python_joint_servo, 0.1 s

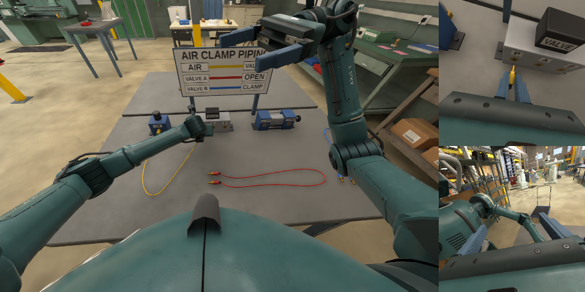R joints 58 24 -18 97 -52 88 -38, 395 -64 1297, -37 92 -11, 93 38 3, 110. L joints 56 16 -71 82 -159 72 65, 608 43 909, 66 -1 -75, -1 -100 1, 13. Torso joints 448. Base. Head -4 48. Camera 108 -5 1374, 67 -5 -74, -7 -100 0
right.servo_j([1.017, 0.419, -0.319, 1.696, -0.912, 1.536, -0.666])
right.gripper.move(0.110)
left.servo_j([0.985, 0.283, -1.242, 1.439, -2.774, 1.265, 1.130])
left.gripper.move(0.013)
torso.move(0.448)
base.move(0.000, 0.000, 0.000)
head.move(-0.071, 0.839)

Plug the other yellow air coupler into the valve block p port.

right.servo_j([1.018, 0.419, -0.319, 1.695, -0.911, 1.537, -0.666])
left.servo_j([1.021, 0.283, -1.275, 1.415, -2.739, 1.255, 1.147])
left.gripper.move(0.000)
head.move(-0.069, 0.837)
